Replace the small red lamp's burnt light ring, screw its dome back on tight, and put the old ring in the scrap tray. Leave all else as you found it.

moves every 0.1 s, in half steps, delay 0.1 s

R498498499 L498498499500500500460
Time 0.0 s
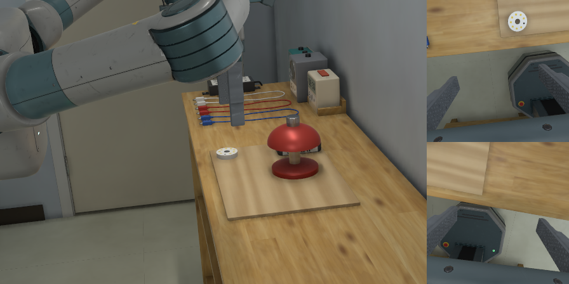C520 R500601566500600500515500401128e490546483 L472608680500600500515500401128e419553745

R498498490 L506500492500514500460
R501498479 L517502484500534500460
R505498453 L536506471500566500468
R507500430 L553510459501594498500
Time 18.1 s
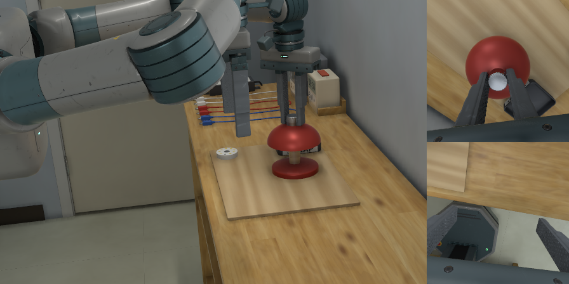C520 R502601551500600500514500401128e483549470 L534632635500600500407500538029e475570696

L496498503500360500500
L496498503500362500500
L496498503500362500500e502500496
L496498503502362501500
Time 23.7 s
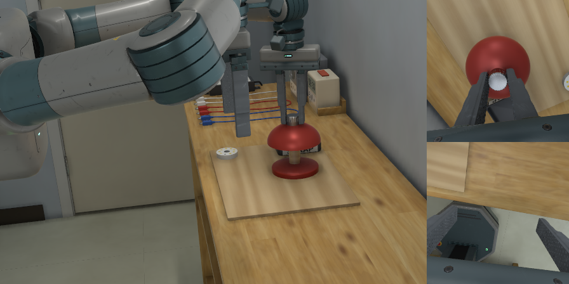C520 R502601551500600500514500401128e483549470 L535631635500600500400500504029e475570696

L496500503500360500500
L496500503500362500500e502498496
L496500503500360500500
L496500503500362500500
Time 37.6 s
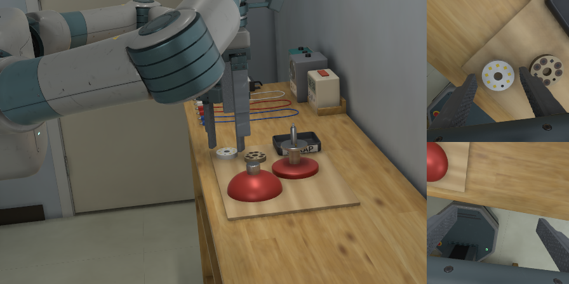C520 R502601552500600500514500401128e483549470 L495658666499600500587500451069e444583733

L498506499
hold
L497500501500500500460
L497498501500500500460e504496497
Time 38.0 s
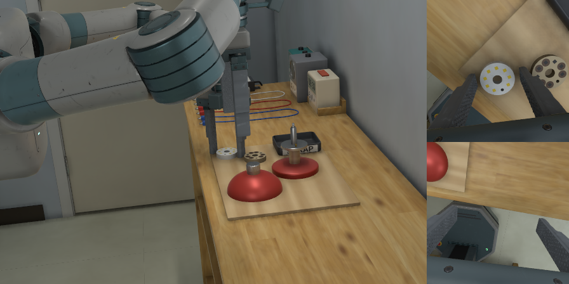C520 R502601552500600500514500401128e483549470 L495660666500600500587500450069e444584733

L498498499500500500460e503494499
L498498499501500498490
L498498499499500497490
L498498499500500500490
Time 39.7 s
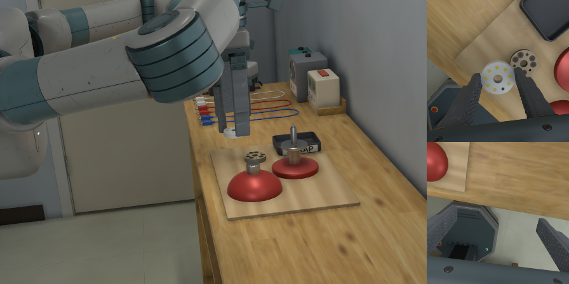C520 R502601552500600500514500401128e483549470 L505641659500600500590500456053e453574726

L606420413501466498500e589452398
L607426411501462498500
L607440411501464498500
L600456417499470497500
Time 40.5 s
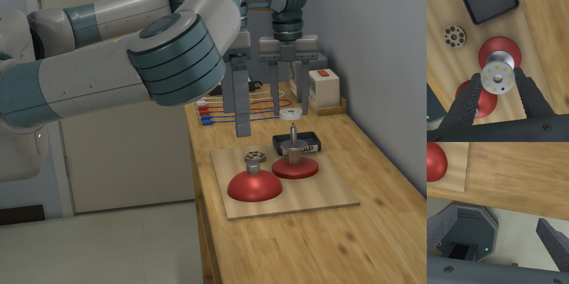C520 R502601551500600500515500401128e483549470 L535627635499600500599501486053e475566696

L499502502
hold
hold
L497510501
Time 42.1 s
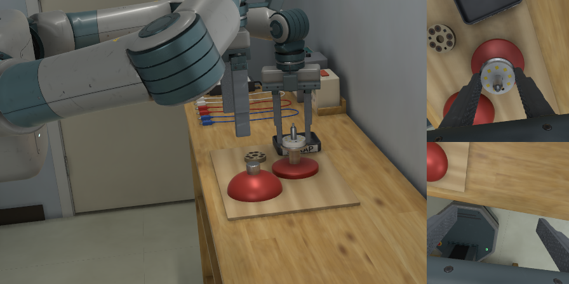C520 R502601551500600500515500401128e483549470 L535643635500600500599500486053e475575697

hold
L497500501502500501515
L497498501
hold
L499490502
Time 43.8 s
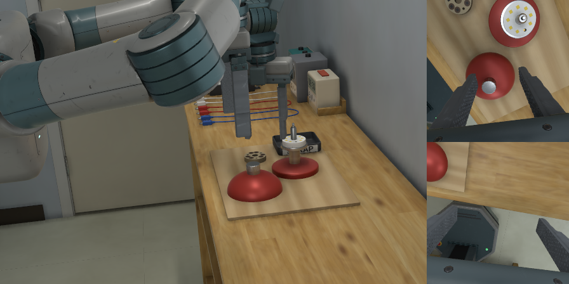C520 R502601551500600500514500401128e483550471 L514635615501600501596500471056e478570691

L475524479497506501500
hold
hold
L499498502500500500500
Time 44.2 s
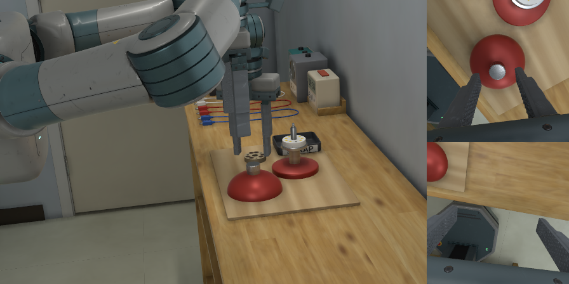C520 R502601551500600500514500401128e483550471 L510639611500600500595500468056e478572690

L499498502
L497500501500500500486
L497512501
L496526503
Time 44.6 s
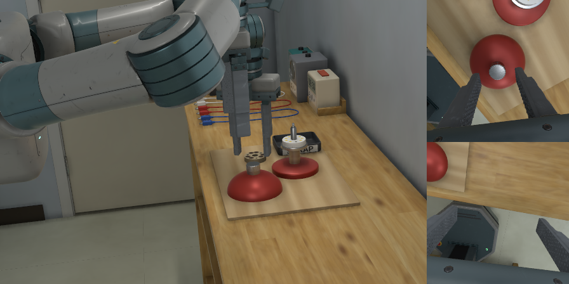C520 R502601551500600500514500401128e483550471 L510639610500600500595500468042e478573690

L498542504
L499550502
L499544502
L497532501
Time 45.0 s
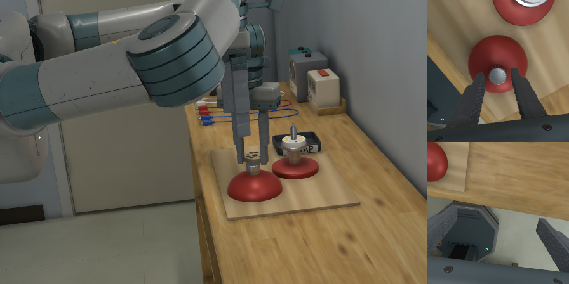C520 R502601551500600500514500401128e483550471 L510647611500600500595500468042e478578690

L499516502
hold
hold
L497498501500500500460
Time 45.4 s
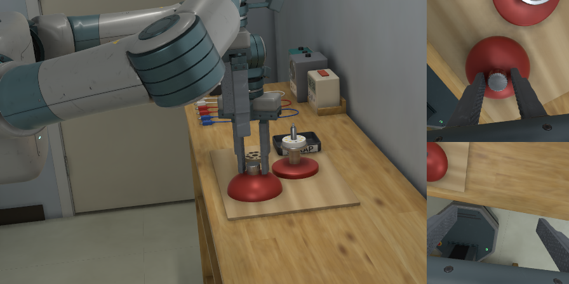C520 R502601551500600500514500401128e483550471 L510650611500600500595500468042e478579690

L497498501500500500460
L497498501500500500469
hold
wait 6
L497480501
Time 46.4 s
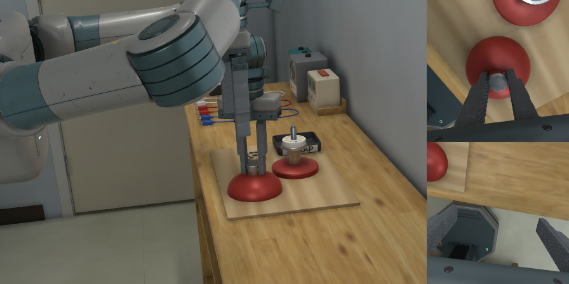C520 R502601551500600500514500401128e483550471 L510650611500600500595500468029e478579690

L498458504500498500500
L502418505500492500500
L509386513500482500500e496430503
L522366528500468500500
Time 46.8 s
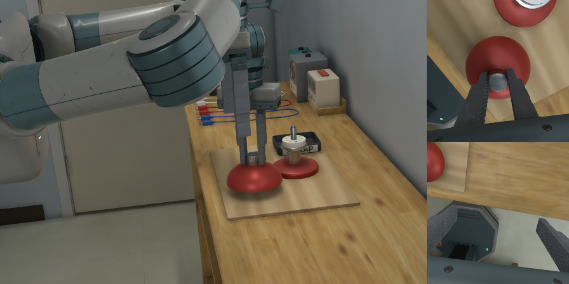C520 R502601551500600500514500401128e483550471 L510639612500600500596500472029e478573690

L537366547500456500500
L558386570500442500500
L574414591501436498500
L586450603501436498500
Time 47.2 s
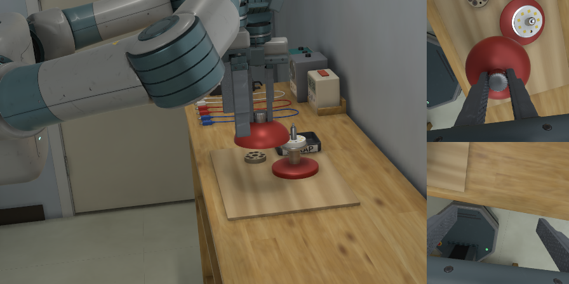C520 R502601551500600500514500401128e483550471 L519619622499600500600501502029e475561694

L588478604501446498500
L569498587501460498500
L550506562501474498500
L525506532
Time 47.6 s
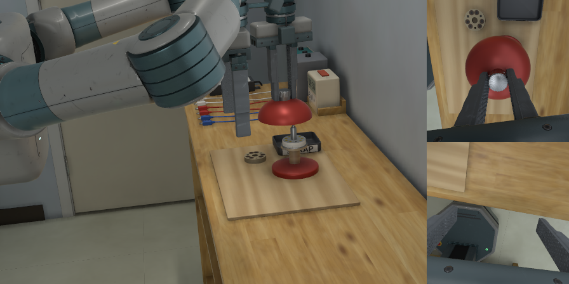C520 R502601551500600500514500401128e483550471 L532617637500600500596500529029e473561698

L509502513
hold
hold
L500506491500498500500
L503516484
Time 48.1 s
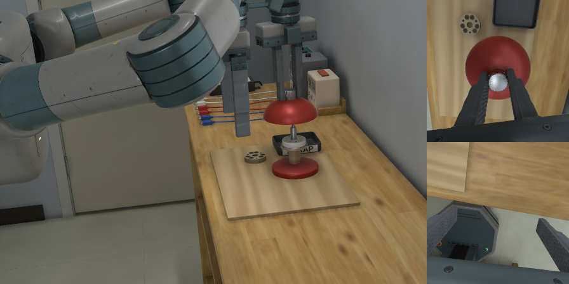C520 R502601551500600500514500401128e483550471 L533618639500600500595500531029e473561698

L503538479500496500500e514516480
L504552482500494500500
L501556489
L500548496
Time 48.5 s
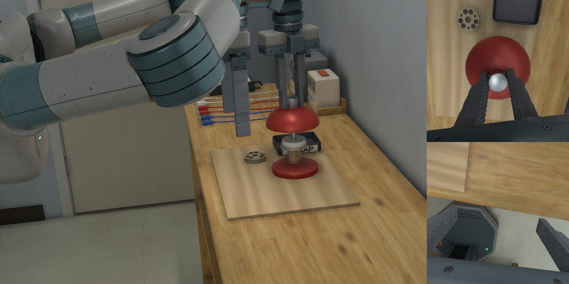C520 R502601551500600500515500401128e483550471 L534624636500600500594500534029e475564696

L497532501
L497522501
L497516501
L497512501
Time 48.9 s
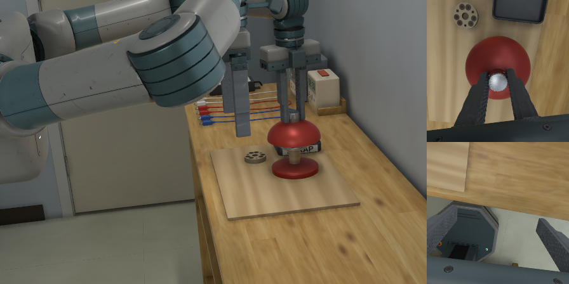C520 R502601551500600500514500401128e483550471 L535631635500600500594500535029e475568696

L497508501
hold
hold
L499502502500526500500
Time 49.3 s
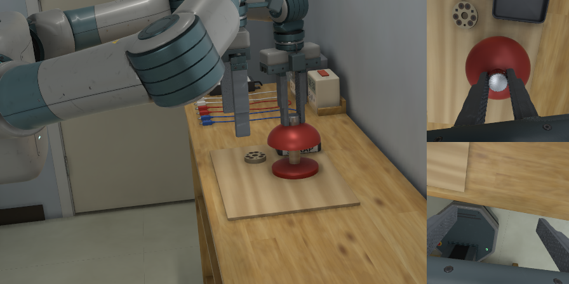C520 R502601551500600500514500401128e483550471 L534632635500600500594500534029e475568696

L499502502500558500500
L499502502500594500500e502504496
L499502502500618500500
L499502502500632500500
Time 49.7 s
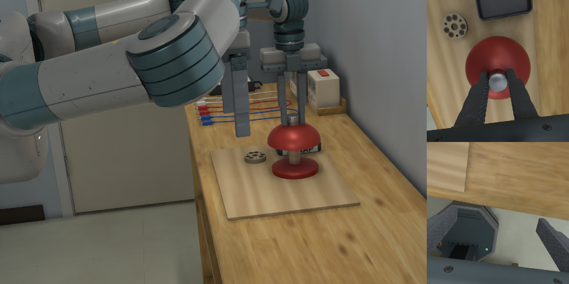C520 R502601551500600500514500401128e483550471 L535632635500600500600500490029e475568696

L499502502500636500500
L497502501500636500500e501508498
L497502501500636500500
L497502501500638500500
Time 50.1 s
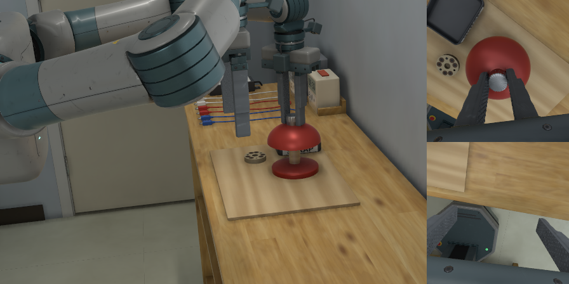C520 R502601551500600500514500401128e483550471 L535632635500600500562500422029e475569696

L497502501500638500500e501508498
L497502501500638500500
L497502501500638500500
L497502501500638500500e502504496
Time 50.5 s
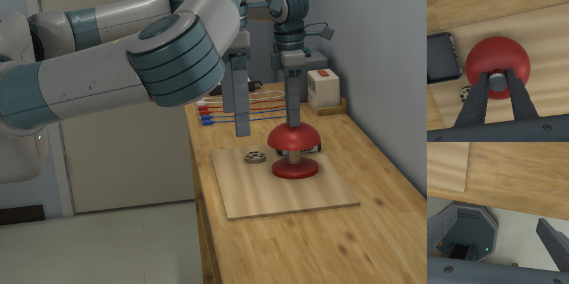C520 R502601551500600500514500401128e483550471 L535632635500600500485500401029e475570696

L497502501500638500500
L497502501500638500500
L497502501500638500500
L497502501500636500500e501504498
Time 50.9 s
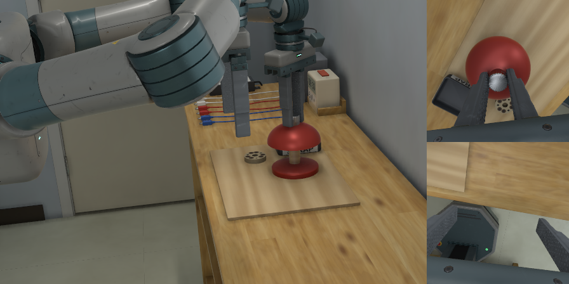C520 R502601551500600500514500401128e483550471 L535632635500600500418500443029e475571696

L497502501500636500500
L496502503500638500500
L496502503500638500500
L496500503500638500500e501506498
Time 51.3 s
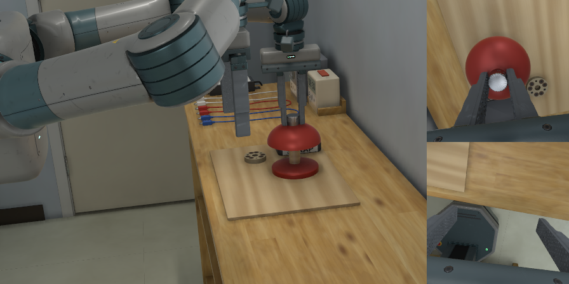C520 R502601551500600500515500401128e483550471 L535632635500600500402500520029e475571696

L496500503500636500500
L498500504500638500500
L499500502500630500500e502502496
L499500502500602500500
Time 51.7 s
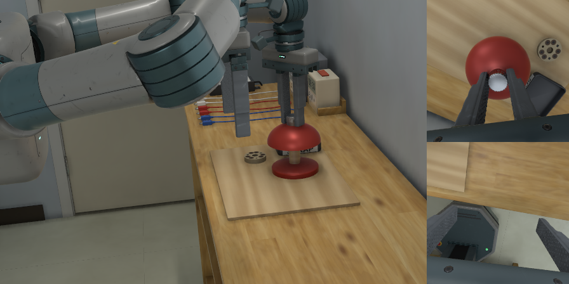C520 R502601551500600500514500401128e483550471 L534632635500600500447500585029e475572696

L499502502500562500510
L499500502500498500500
L497498501500440500500
L497496501500396500500e502498496
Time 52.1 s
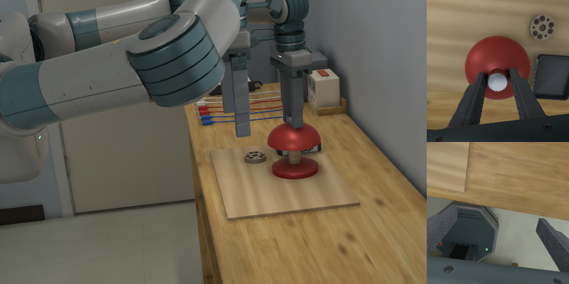C520 R502601551500600500515500401128e483550471 L535632635500600500459500591039e475572696

L497494501500374500500
L497494501500366500500
L497496501500364500500e502496496
L497498501500364500500
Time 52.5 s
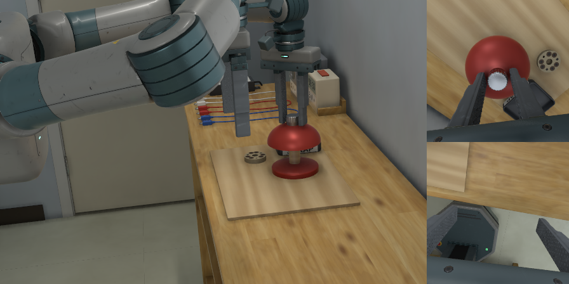C520 R502601551500600500514500401128e483550471 L535632635500600500407500537039e475571696

L497498501500366500500
L497496501500364500500
L497498501500364500500e502498496
L497498501500364500500
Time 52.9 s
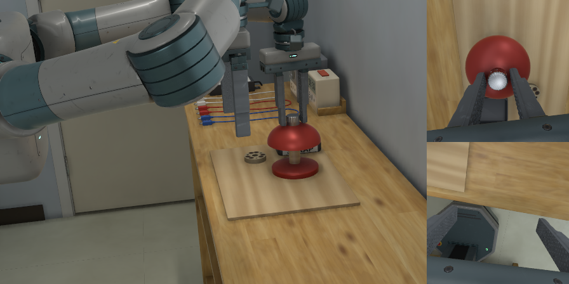C520 R502601551500600500514500401128e483550471 L535632635500600500409500458039e475571696

L497498501500364500500
L498498499500364500500e503496493
L498498499500364500500
L498498499500366500500
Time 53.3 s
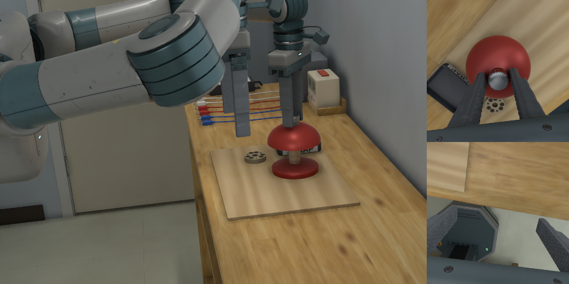C520 R502601551500600500514500401128e483550471 L535632635500600500467500405039e475570696

L497496501500366500500
L497498501500364500500e503496495
L499498502500364500500
L499498502500364500500
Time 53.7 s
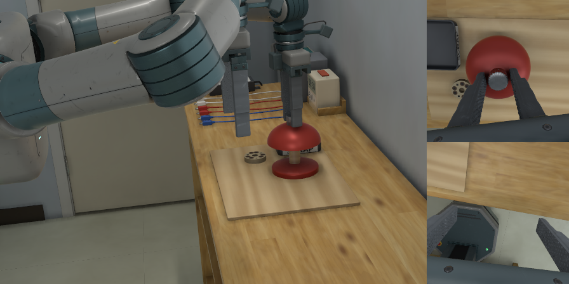C520 R502601551500600500514500401128e483550471 L535632635500600500546500411039e475569696

L497498501498364499500
L497500501498364499500e500498500
L497500501500366500500
L497498501500370500500
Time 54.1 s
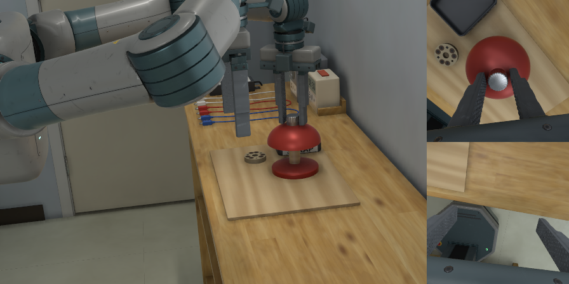C520 R502601551500600500515500401128e483550471 L535632635500600500596500472039e475568696

L498496499500382500500
L497496501500420500500
L497498501500458500500
hold
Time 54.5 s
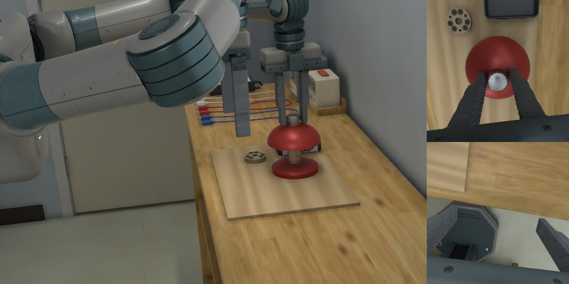C520 R502601551500600500514500401128e483550471 L535632635500600500597500525039e475568696

hold
hold
L497498501500534500461e503496495
L497500501500570500500
